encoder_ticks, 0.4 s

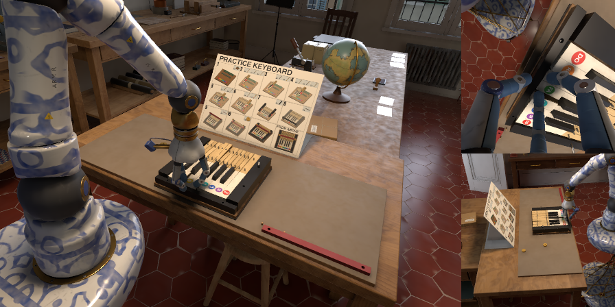R joints -36 10 -56 135 14 39 -29, 353 -82 66, 1 1 -100, 100 -1 1, 27, tips 0 -19 147, 20 12 147, -18 12 147. Torso joints 494. Base. Camera -170 -461 585, 75 37 -55, 47 -88 5
1635,2158,1415,3588,2203,2495,1721,27,0,-19,147,20,12,147,-18,12,147,494,0,0,2048

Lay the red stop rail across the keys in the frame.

1598,2106,1394,3569,2129,2540,1795,28,0,-22,147,20,11,147,-19,11,147,494,0,0,2048
